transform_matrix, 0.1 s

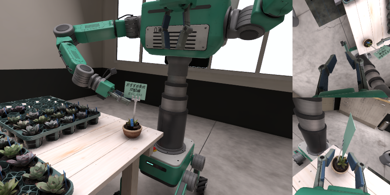R 283 -108 155, -44 78 -44, 87 50 2, 37. L 433 137 379, 0 0 -100, -17 -98 0, 29. Camera 824 300 344, -84 -49 -24, -52 85 7
right matrix: -0.235 0.868 -0.438 0.283 0.373 0.496 0.784 -0.108 0.898 0.021 -0.440 0.155; gripper: 0.037
left matrix: 0.985 -0.175 -0.004 0.433 -0.175 -0.985 -0.004 0.137 -0.003 0.004 -1.000 0.379; gripper: 0.029

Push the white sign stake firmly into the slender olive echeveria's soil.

right matrix: -0.234 0.867 -0.439 0.299 0.372 0.498 0.784 -0.133 0.898 0.020 -0.439 0.184
